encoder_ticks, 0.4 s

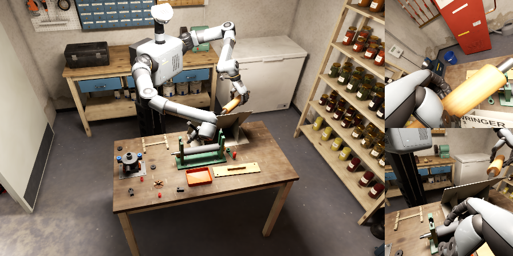R joints 68 57 -64 60 121 -111 -67, 533 -326 324, -50 -24 -83, -22 97 -14, 19, tips 17 22 123, 26 71 125, 6 44 75, -13 40 66. L joints 97 62 -96 115 70 -62 77, 587 80 372, -15 2 -99, -99 7 15, 42, tips 17 -17 123, 26 -76 125, 6 -76 124, -15 -76 121. Torso joints 836. Base. Camera 1120 -1127 1288, -44 61 -66, 81 59 1
2827,2691,1321,2730,3420,784,1282,19,17,22,123,26,71,125,6,44,75,-13,40,66,3153,2750,955,3359,2850,1345,2921,42,17,-17,123,26,-76,125,6,-76,124,-15,-76,121,836,0,0,2048

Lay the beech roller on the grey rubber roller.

2826,2695,1322,2736,3422,786,1284,19,17,22,123,26,71,125,6,44,75,-13,40,66,3172,2552,978,3207,2890,1388,2815,28,23,-64,104,24,-47,116,6,-60,119,-15,-69,120,836,0,0,2048
